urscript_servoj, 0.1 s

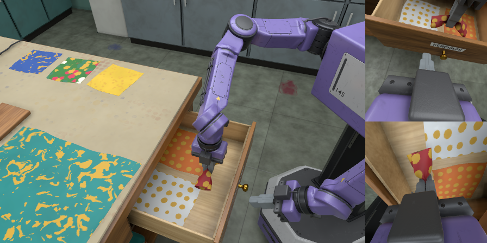R joints 103 19 65 77 81 88 162, 567 -78 774, -1 -1 -100, 71 -71 0, 6. L joints 139 5 9 126 -56 43 -7, 503 85 783, 57 -57 -59, -70 -71 2, 0. Torso joints 605. Camera 816 384 1510, -24 -66 -71, -92 39 -4
servoj([1.7894, 0.3331, 1.1412, 1.3361, 1.4172, 1.5360, 2.8216]) # right
rq_move(238) # right
servoj([2.4311, 0.0786, 0.1640, 2.2044, -0.9704, 0.7565, -0.1192]) # left
rq_move(255) # left
set_torso([0.605])

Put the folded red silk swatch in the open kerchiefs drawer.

servoj([1.7032, 0.3194, 1.1268, 1.3093, 1.3909, 1.4529, 2.8582]) # right
rq_move(240) # right
servoj([2.4009, 0.0715, 0.1585, 2.1953, -0.9726, 0.8116, -0.1722]) # left
